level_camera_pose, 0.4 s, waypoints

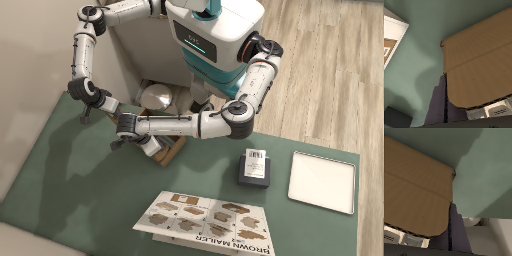R -397 837 432, 5 99 14, -93 -1 37, 2. L -211 838 283, 13 99 8, -56 1 83, 2. Base. Camera 1023, -10 91 39, 99 11 0
R401709358505599514407499537002 L447709321513599508444501583002 B500500500

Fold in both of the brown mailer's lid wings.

R406712359501600500425501566000 L447712326500600500419500559000
